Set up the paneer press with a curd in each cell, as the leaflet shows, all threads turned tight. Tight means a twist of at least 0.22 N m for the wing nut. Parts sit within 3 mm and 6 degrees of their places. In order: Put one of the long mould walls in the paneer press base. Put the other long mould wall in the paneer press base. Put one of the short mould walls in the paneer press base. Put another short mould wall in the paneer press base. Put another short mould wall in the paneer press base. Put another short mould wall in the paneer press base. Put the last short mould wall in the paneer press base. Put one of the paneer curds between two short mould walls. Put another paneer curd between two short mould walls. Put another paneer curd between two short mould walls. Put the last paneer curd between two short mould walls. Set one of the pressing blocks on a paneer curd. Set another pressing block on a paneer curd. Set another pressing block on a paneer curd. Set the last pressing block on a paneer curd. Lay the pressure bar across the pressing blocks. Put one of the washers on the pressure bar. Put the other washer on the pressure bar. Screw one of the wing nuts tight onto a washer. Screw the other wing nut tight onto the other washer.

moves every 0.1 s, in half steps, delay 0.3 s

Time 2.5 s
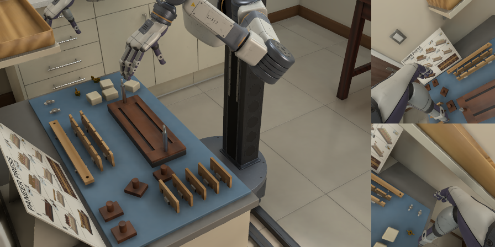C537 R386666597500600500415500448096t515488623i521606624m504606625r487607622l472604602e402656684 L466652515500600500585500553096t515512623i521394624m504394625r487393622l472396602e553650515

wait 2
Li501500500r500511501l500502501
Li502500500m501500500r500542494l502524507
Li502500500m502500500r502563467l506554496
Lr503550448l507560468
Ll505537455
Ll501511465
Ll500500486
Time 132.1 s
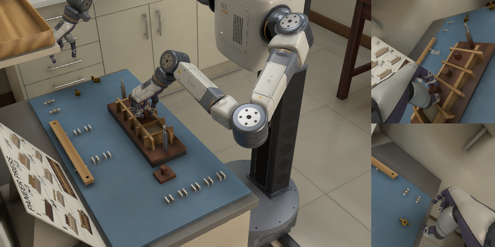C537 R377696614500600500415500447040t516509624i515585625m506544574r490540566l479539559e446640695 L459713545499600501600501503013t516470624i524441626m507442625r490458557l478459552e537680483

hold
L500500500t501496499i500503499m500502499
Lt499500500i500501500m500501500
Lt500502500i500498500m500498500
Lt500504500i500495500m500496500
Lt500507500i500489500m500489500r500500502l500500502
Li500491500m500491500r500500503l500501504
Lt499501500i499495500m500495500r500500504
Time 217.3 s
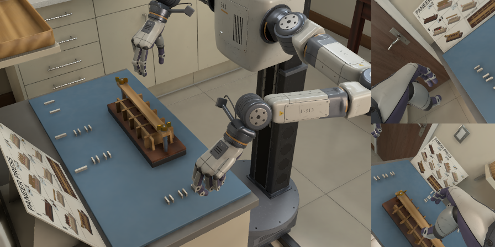C537 R468669546500600500438500422070t515504625i524589626m507589626r490540566l478539559e445601638 L510696443500600500585500552028t515475624i524432625m506431625r490460566l479461560e611650474

hold
hold
hold
hold
hold
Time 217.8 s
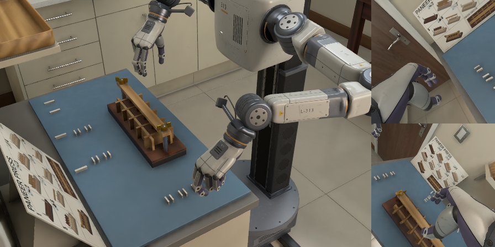C537 R468669546500600500438500422070t515504625i524589626m507589626r490540566l478539559e445601638 L510696443500600500585500552028t515475624i524432625m506431625r490460566l479461560e611650474

hold
hold
hold
hold
hold
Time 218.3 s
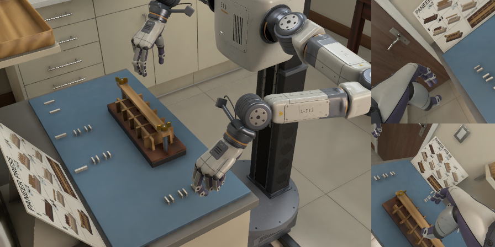C537 R468669546500600500438500422070t515504625i524589626m507589626r490540566l478539559e445601638 L510696443500600500585500552028t515475624i524432625m506431625r490460566l479461560e611650474

done
